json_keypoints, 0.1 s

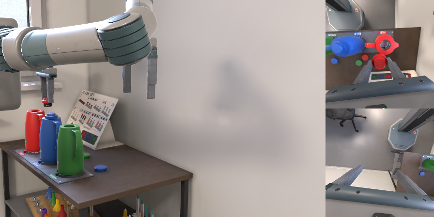R 397 -389 446, 0 0 -100, 0 100 0, 128. L 437 553 278, 0 0 -100, -15 99 0, 56. Base. Camera -243 -1421 626, 57 80 -19, 82 -58 2
{"right": {"points": [397.5, -388.6, 565.8, 397.2, -463.0, 446.1, 397.1, -315.0, 445.5]}, "left": {"points": [436.6, 552.7, 397.8, 431.4, 590.2, 277.7, 442.7, 514.8, 277.9]}, "base": [0.0, 0.0, 0.000]}

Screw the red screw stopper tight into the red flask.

{"right": {"points": [397.3, -388.5, 565.9, 397.2, -462.8, 446.1, 397.0, -314.8, 445.7]}, "left": {"points": [392.2, 572.9, 400.9, 378.9, 603.6, 280.9, 404.3, 542.3, 280.8]}}
